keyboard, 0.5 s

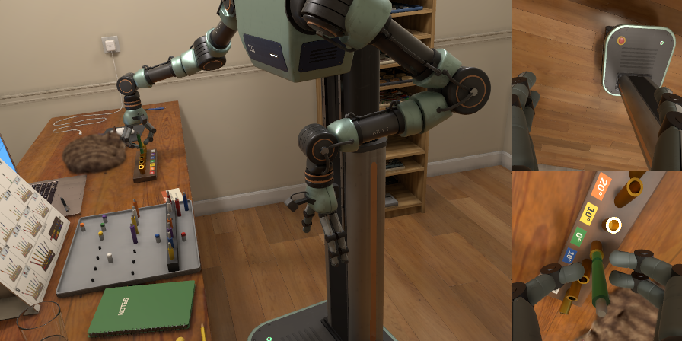R -482 592 1667, 0 100 -2, -76 -1 -65, 24, tips 0 -21 130, 12 20 131, -12 20 130. L 94 588 918, 0 100 0, -38 0 92, 126, tips 0 75 145, 12 -74 147, -12 -74 147. Base. Camera 1429, -4 40 92, 100 9 0

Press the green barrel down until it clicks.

R> f34 s1 i1
